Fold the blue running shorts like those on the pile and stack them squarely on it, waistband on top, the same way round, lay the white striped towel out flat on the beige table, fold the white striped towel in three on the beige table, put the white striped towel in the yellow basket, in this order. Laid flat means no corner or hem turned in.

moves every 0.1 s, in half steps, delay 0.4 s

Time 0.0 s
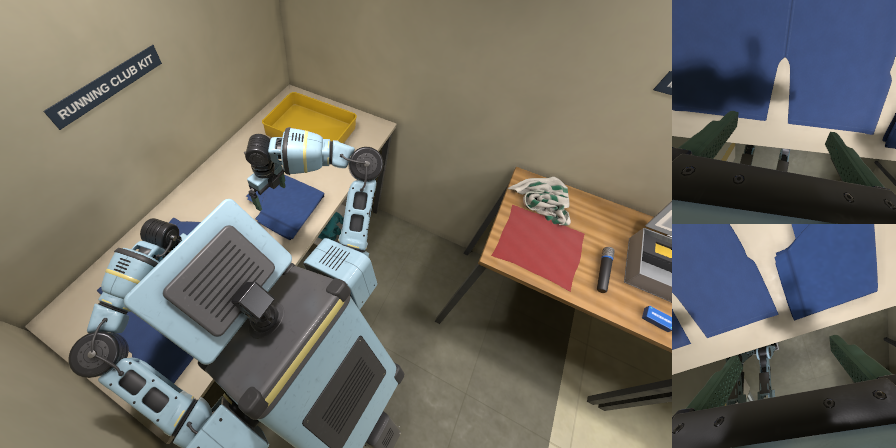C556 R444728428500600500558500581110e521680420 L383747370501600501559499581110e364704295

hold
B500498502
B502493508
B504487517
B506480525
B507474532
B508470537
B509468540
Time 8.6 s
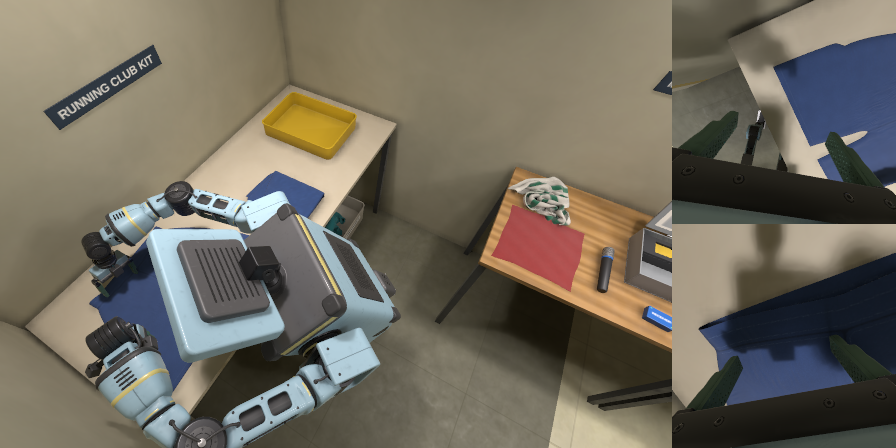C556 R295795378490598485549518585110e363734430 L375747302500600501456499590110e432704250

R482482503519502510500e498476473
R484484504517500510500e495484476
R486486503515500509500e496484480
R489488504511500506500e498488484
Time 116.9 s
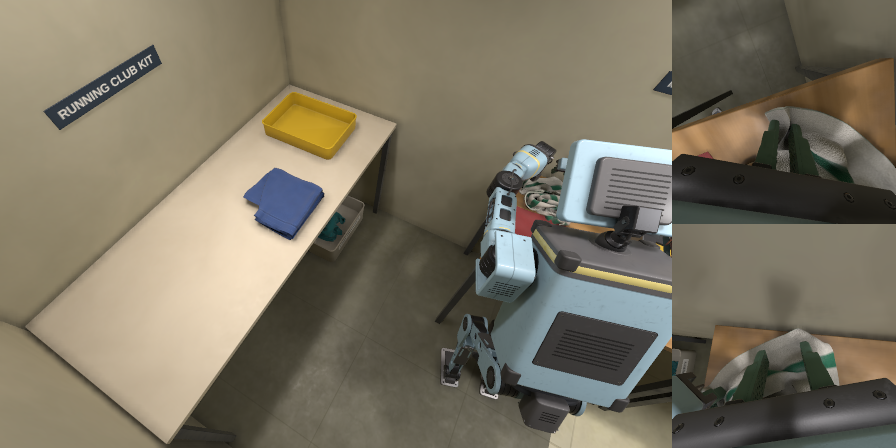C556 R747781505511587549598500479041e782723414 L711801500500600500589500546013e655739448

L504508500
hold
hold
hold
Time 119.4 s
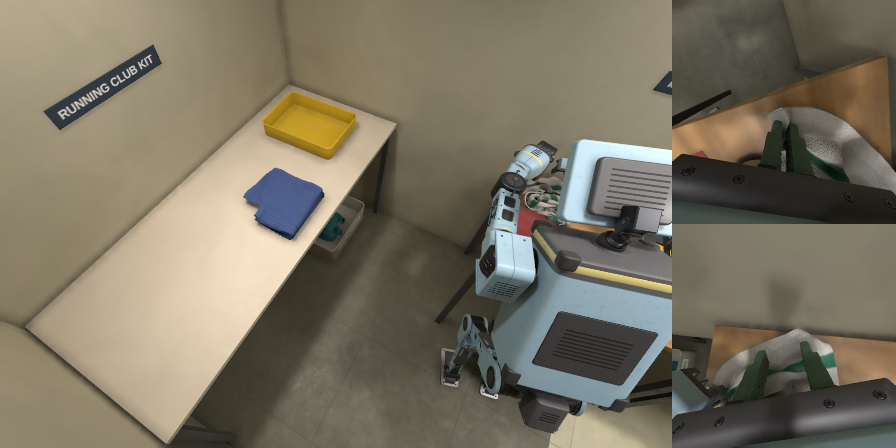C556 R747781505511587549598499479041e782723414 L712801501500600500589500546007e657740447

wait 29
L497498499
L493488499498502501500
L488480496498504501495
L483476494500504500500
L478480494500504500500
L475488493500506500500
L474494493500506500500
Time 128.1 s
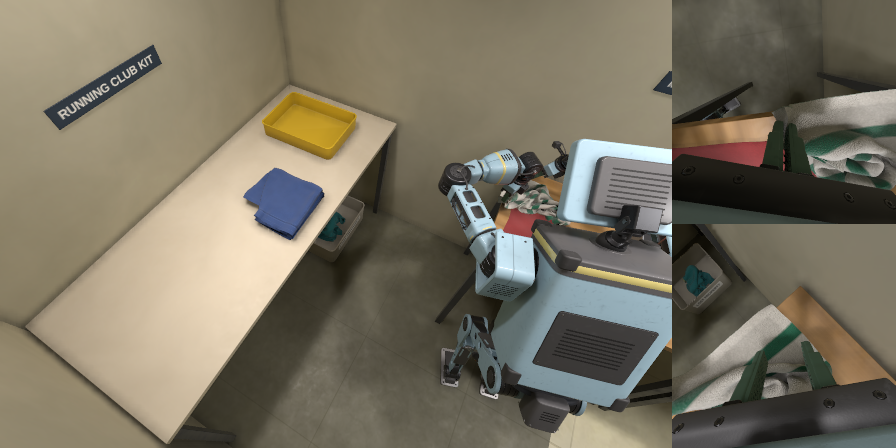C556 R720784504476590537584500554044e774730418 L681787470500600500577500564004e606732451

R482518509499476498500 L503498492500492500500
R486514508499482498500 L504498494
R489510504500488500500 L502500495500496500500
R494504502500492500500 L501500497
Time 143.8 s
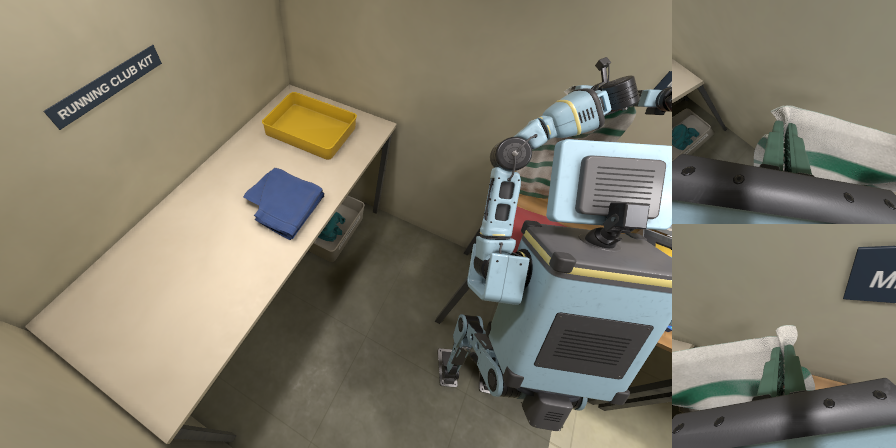C556 R744672488507558581600500491004e785687403 L696672493507559581600500491004e628678428

R493456494510504498500e477494507 L495456498509504501500e509496496
R494466496508504499500 L497464499508504499500e506498500
R495476498 L498476501e504498499
R499486498 L498486501504502500500
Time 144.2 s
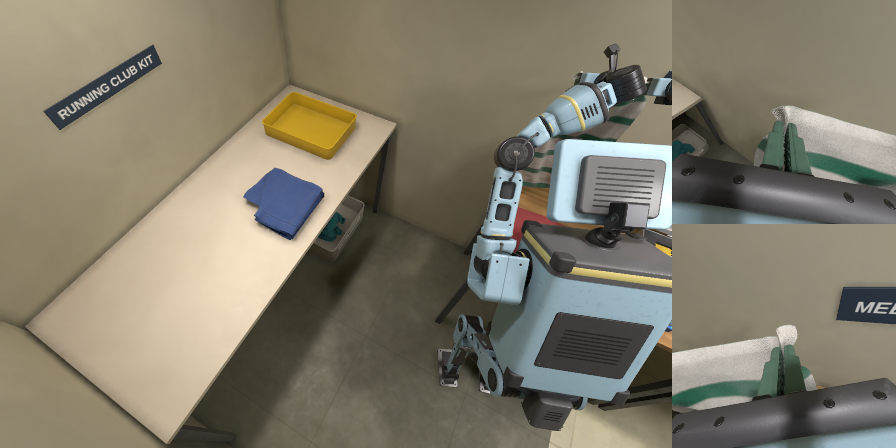C556 R742661487510552585599500488004e781684403 L694661494510552585599500488004e629677427

hold
R500500500 L500500500500500500500
hold
hold
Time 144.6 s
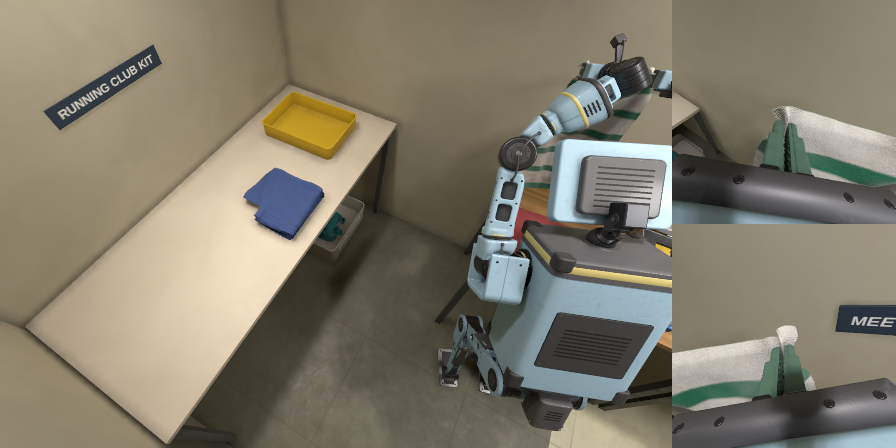C556 R741653486513547587599500485004e777682404 L693653493513548587599500486004e630676426

hold
hold
hold
hold
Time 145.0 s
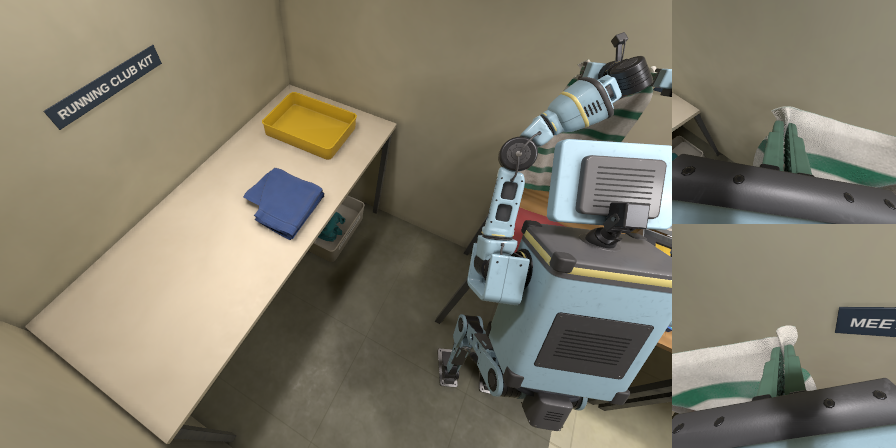C556 R741653486513547587599500486004e777681404 L694653493513547587599500486004e630676426

hold
hold
hold
hold
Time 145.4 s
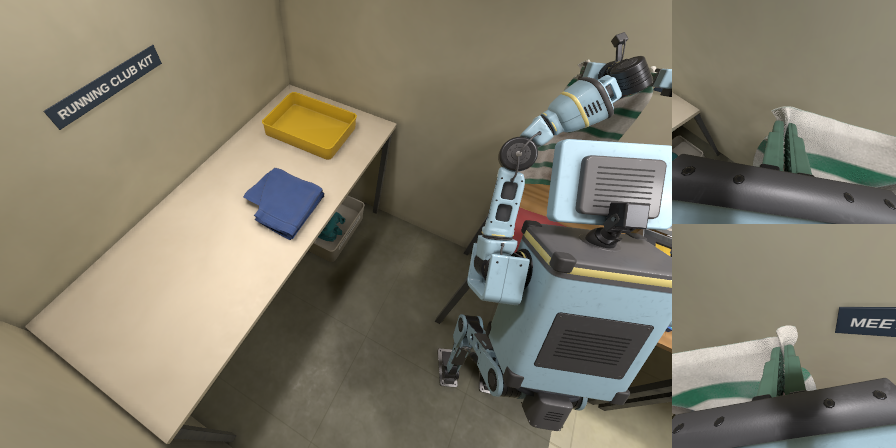C556 R741653486513547587599500486004e776681404 L693653493513547587599500486004e630676426

hold
hold
hold
hold
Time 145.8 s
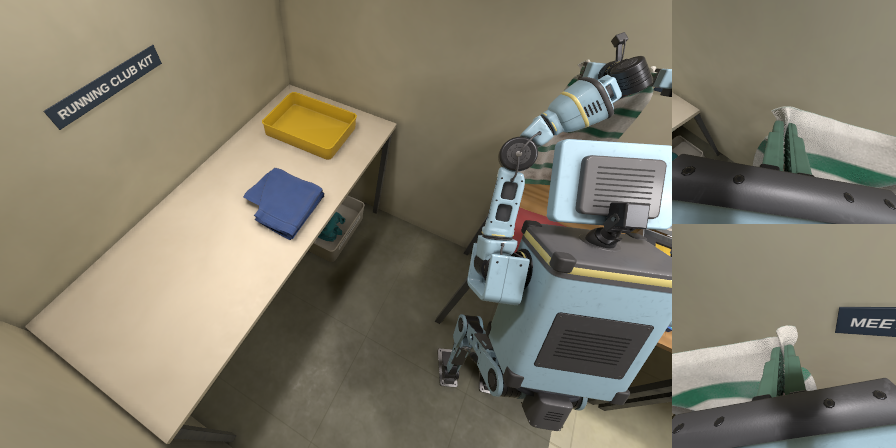C556 R741653486513547587599500486004e776681404 L694653493513547587599500486004e630676426

hold
hold
hold
B497501503
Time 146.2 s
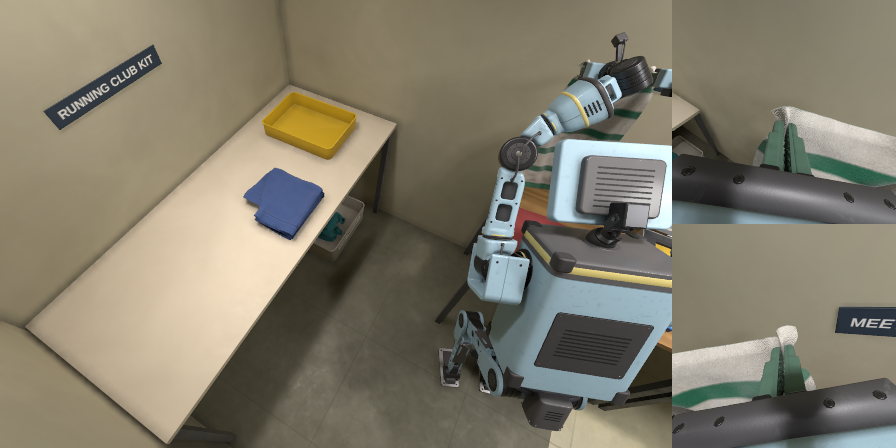C556 R741653486513547587599500486004e776681404 L693653493513547587599500486004e630676426

B487504513
B472509527
B458512540
B450514548
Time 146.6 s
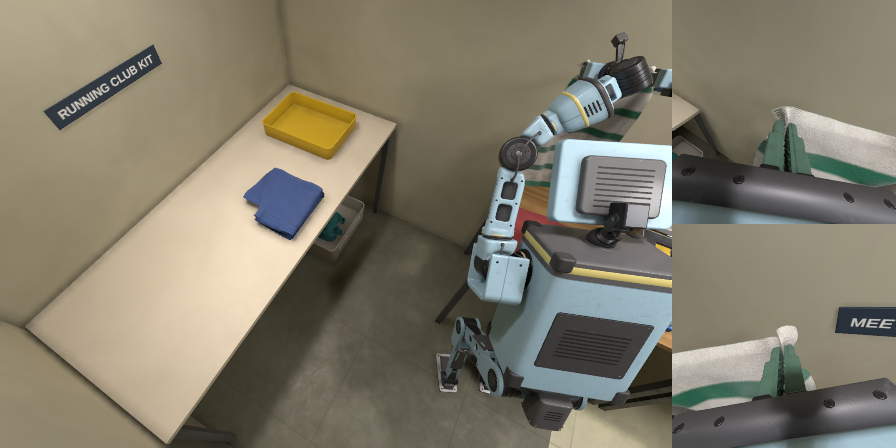C556 R741653486513547587599500486004e776681403 L693653493512547587599500486004e630676425

B447515551
B450515548
B460512539
B473508527
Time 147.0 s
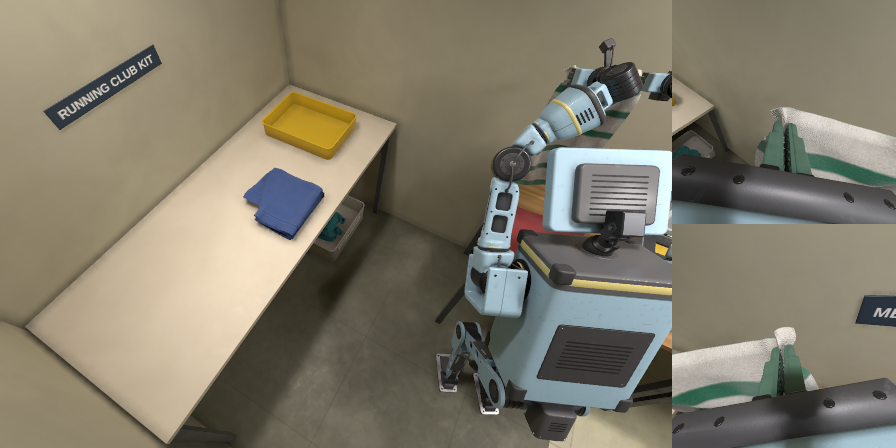C556 R726653481506547588600500493004e767681400 L678653485506547588600500493004e619676412

B488503512
B499502504
B503504506
B503508512
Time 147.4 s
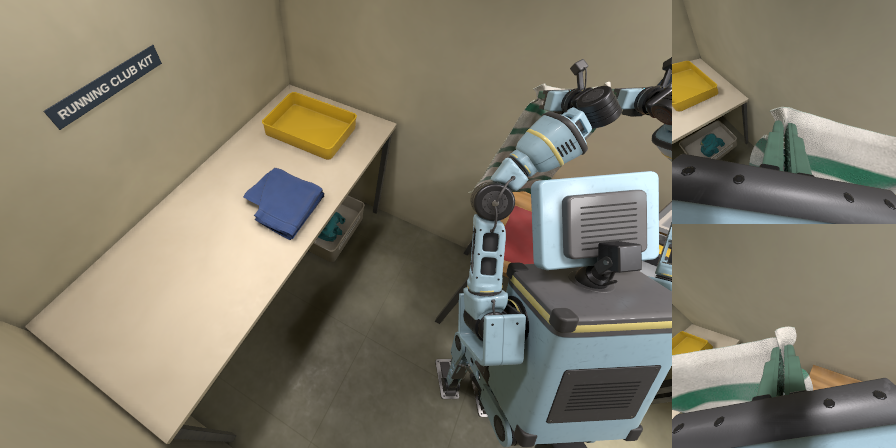C556 R693652462493547588600500508004e746681390 L645652459493547588600500508004e598676378

B503512518
L493496494 B503516524
B503519530
B503523535
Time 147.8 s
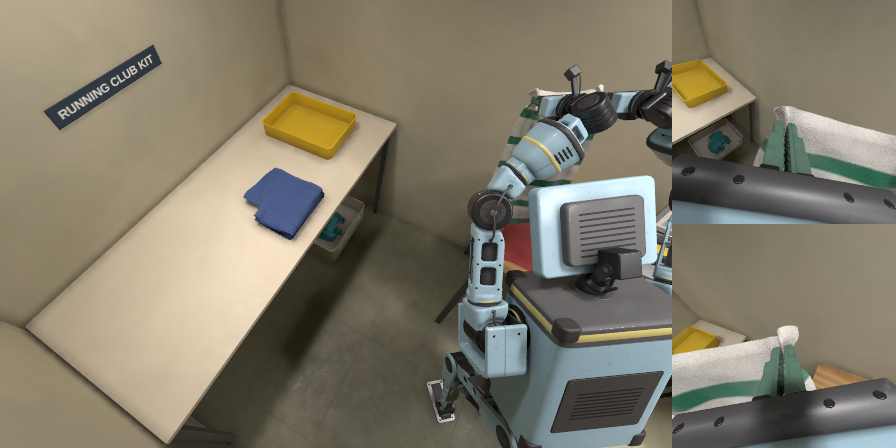C556 R689653463491547588599500510004e742681392 L641653459491547588599500510004e595676377

B504526539
B504528542
B505530546
B505532550
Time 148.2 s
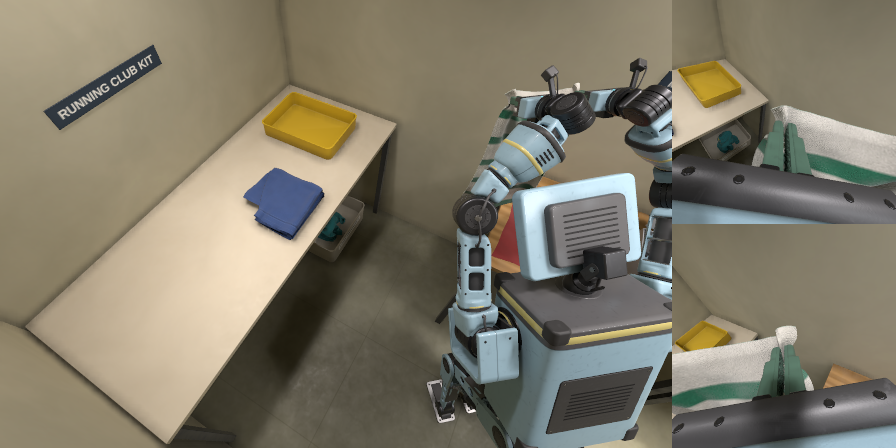C556 R669653465484547587598500518004e726681399 L621653456484547587598500518004e580676371

B505534553
B506536555
B506538557
B506539559
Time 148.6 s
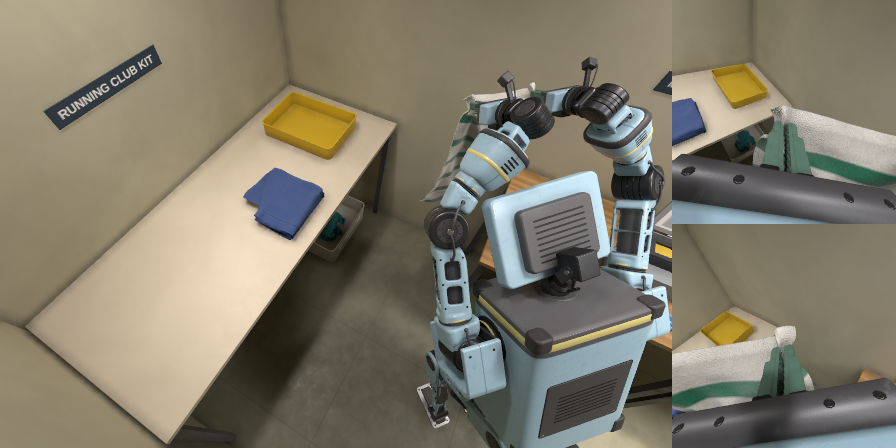C556 R635653464473547584595500531004e699681407 L589653449473547584595500531004e559676359

B506539560
B506539560
B506539560
B506538559
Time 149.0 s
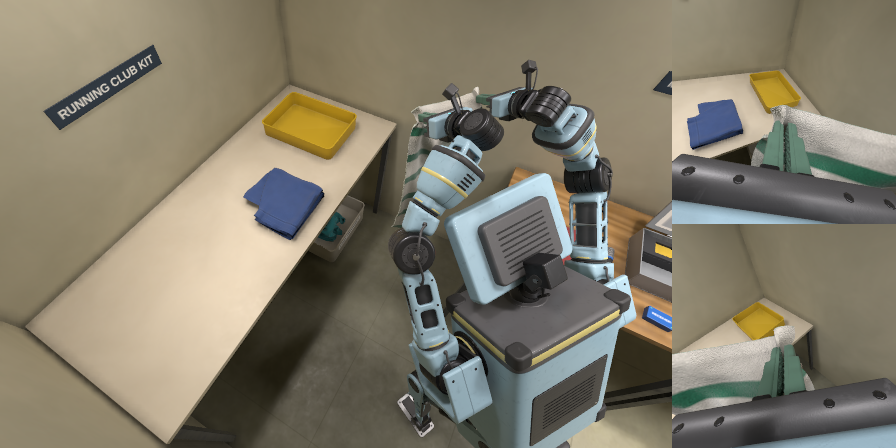C556 R592653457459547578589500546004e664681411 L549653435459547578589500546004e534676340

B505537557
B505537556
B505535553
B506533551
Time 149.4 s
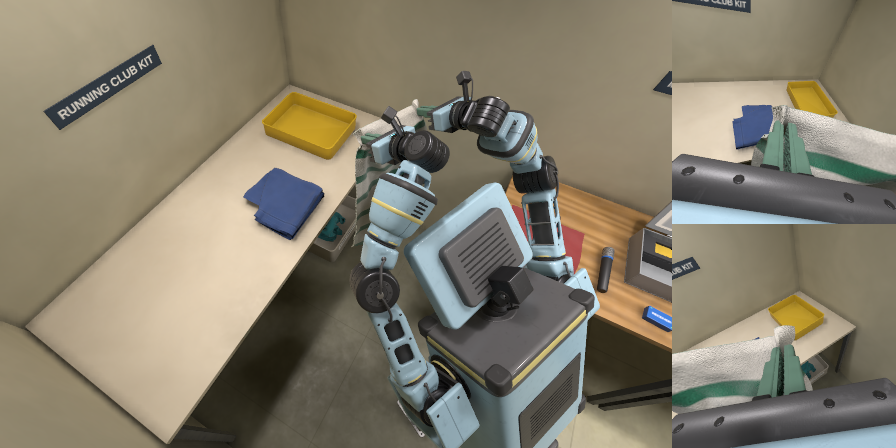C556 R553653443447547571580500560004e636681411 L514653415447547571580500560004e518676322

B505531548
B505529544
B504526540
L503498501500498500500 B504523536
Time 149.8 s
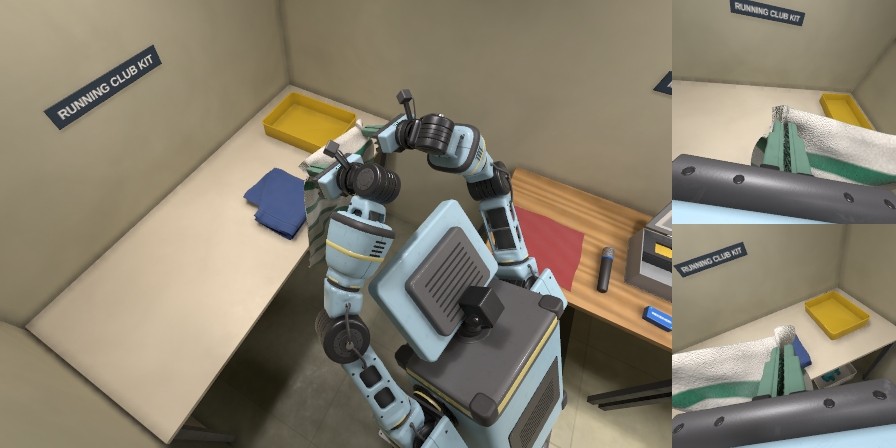C556 R515653422436547561569500573004e603681404 L482653387436547561569500573004e501676297

B504520531
B503517525
B503513520
B502510515
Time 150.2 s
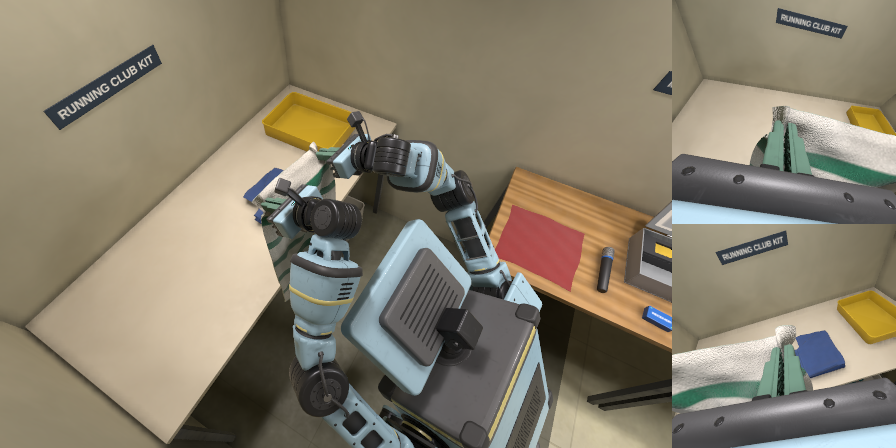C556 R487653401428547551558500581004e577681395 L459653362428547551558500581004e490676275

B501506510
hold
L503500501
hold
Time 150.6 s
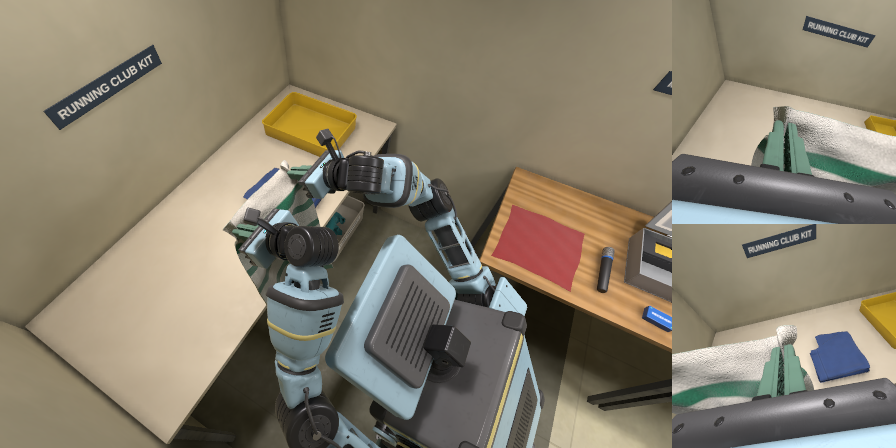C556 R471653385424547545551500586004e560681387 L446653344424547544550500586004e485676260

hold
hold
hold
hold
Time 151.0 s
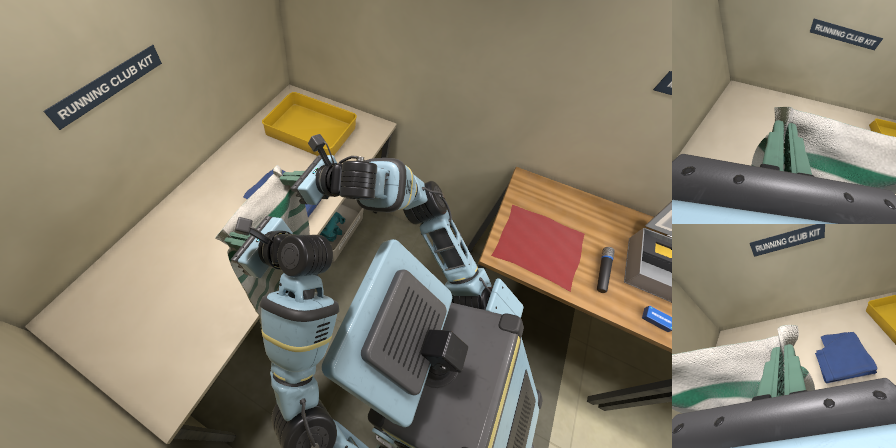C556 R469653383423547544550500587004e559681387 L445653342423547544549500587004e485676259

hold
hold
hold
hold
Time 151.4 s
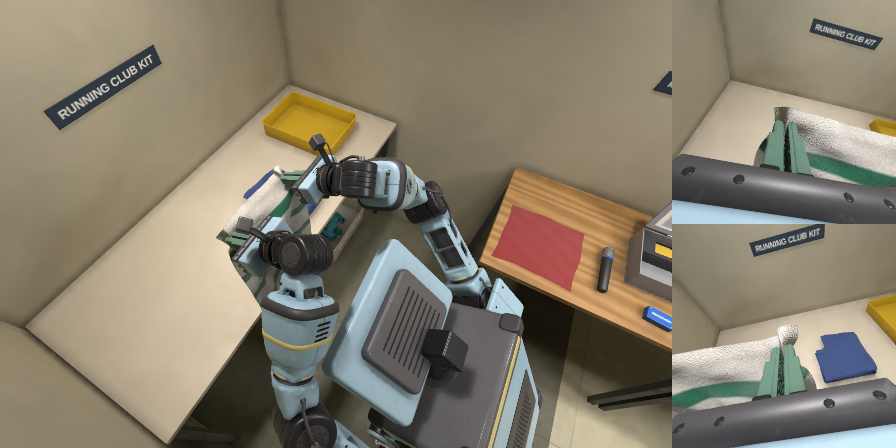C556 R469653384423547544550500587004e559681387 L445653342423547543549500587004e485676259

hold
hold
hold
hold
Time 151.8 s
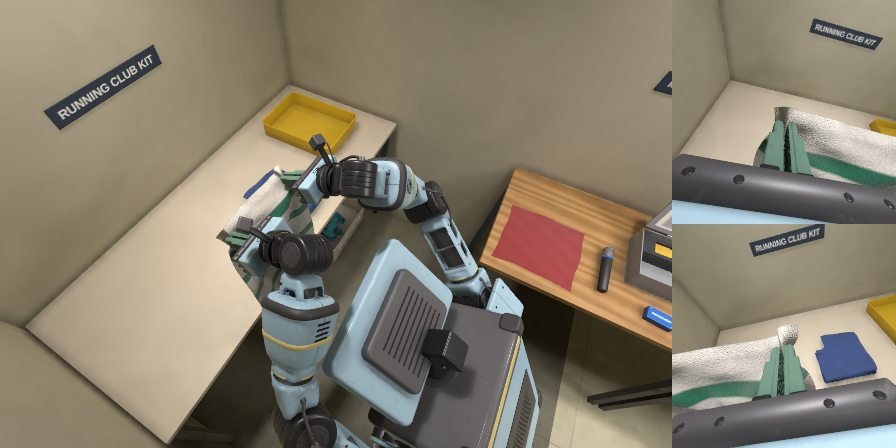C556 R469653384423547544550500587004e559681387 L445653342423547543549500587004e485676259

hold
hold
hold
hold
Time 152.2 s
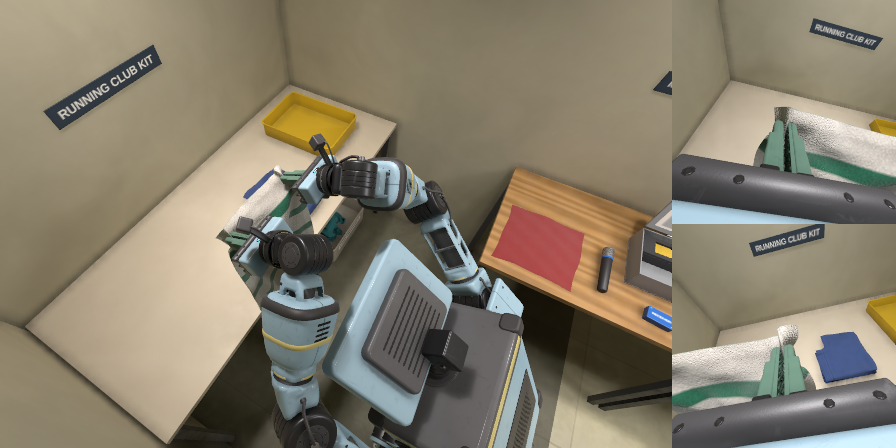C556 R469653384423547544550500587004e559681387 L445653342423547543549500587004e485676259

hold
hold
hold
hold
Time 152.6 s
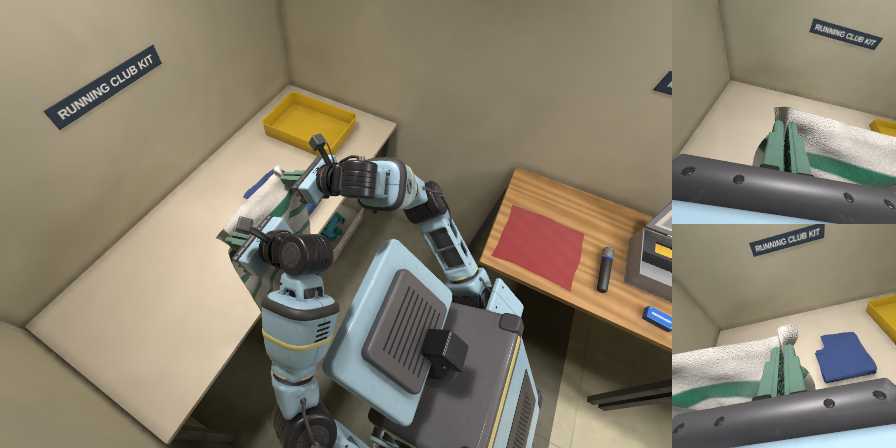C556 R469653384423547544550500587004e559681387 L445653342423547543549500587004e485676259

hold
hold
hold
hold
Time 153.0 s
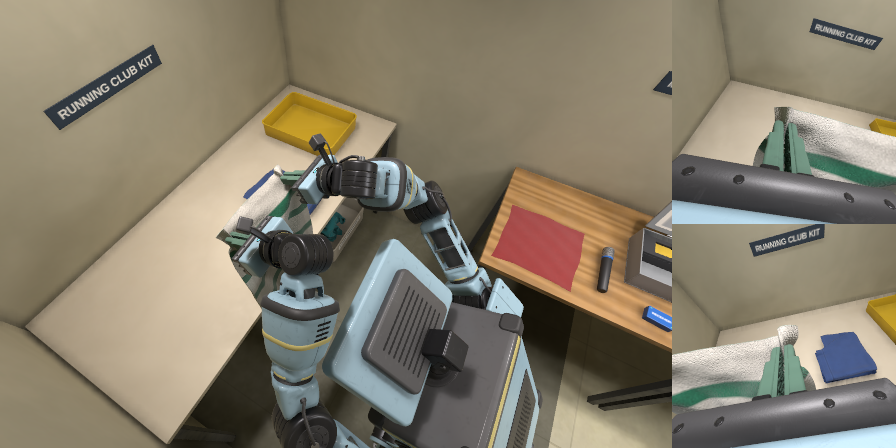C556 R469653384423547544550500587004e559681387 L445653342423547543549500587004e485676259

hold
hold
hold
hold
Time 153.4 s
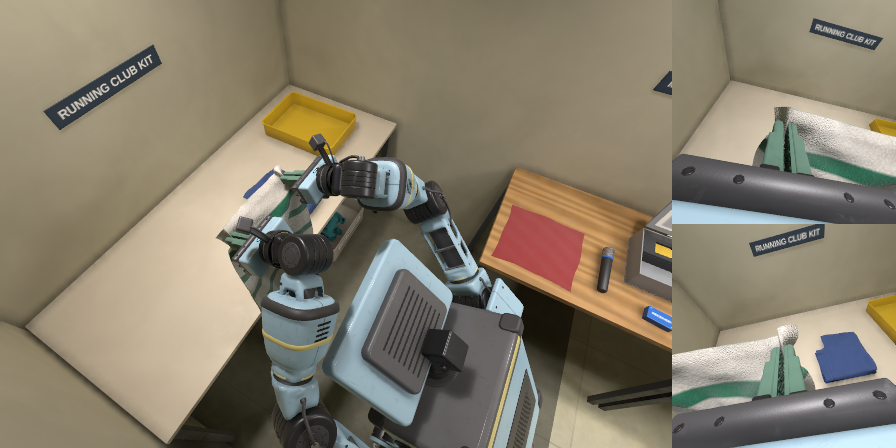C556 R469653384423547544550500587004e559681387 L445653342423547543549500587004e485676259

hold
hold
hold
hold
